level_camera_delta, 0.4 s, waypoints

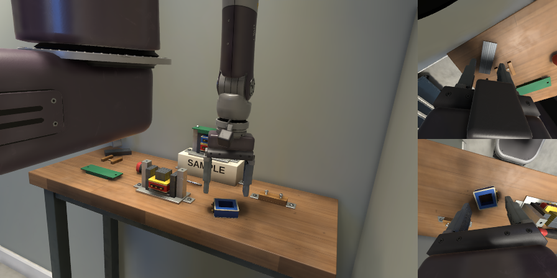R 56 264 565, 0 100 -4, -100 0 2, 76. L -293 273 894, 11 99 8, 46 2 -89, 50. Base. Camera 323, 2 27 96, 100 -7 0

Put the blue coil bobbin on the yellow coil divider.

R501538499500495500500 B500500500
